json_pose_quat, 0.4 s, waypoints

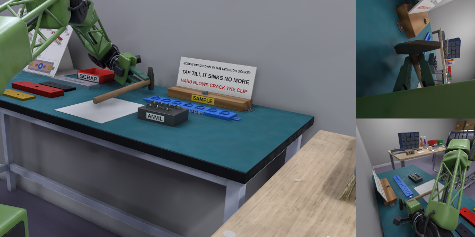R 1044 -15 42, -33 -88 -34, -20 -28 94, 19. Camera -248 -463 338, 93 23 -30, 26 -97 5
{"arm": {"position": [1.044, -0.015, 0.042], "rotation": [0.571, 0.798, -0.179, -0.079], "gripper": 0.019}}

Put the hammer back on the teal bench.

{"arm": {"position": [1.044, -0.015, 0.120], "rotation": [0.570, 0.798, -0.179, -0.077], "gripper": 0.000}}
